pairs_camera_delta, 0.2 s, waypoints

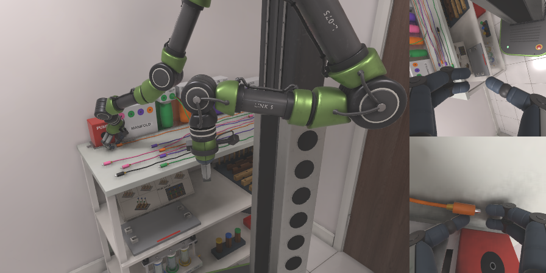R -436 48 1394, -21 84 50, -53 33 -78, 22, tips 0 -20 129, 12 19 130, -12 19 130. L 0 71 792, 1 45 89, 10 89 -45, 21, tips 0 20 130, 12 -18 131, -12 -18 131. Base. Camera 591, -4 -92 -40

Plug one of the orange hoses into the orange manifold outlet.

R: position x=+8 y=+4 z=-9 rotation rx=-0.4 ry=-11.0 rz=-4.7 grip=+1 thumb thumb_x=+0 thumb_y=-1 thumb_z=+0 index index_x=+0 index_y=+0 index_z=+0 middle middle_x=+0 middle_y=+0 middle_z=+0 | L: position x=+0 y=+0 z=+0 grip=-1 thumb thumb_x=+0 thumb_y=+0 thumb_z=+0 index index_x=+0 index_y=+0 index_z=+0 middle middle_x=+0 middle_y=+0 middle_z=+0 | base forward=+0 left=+0 turn_left=+0.0
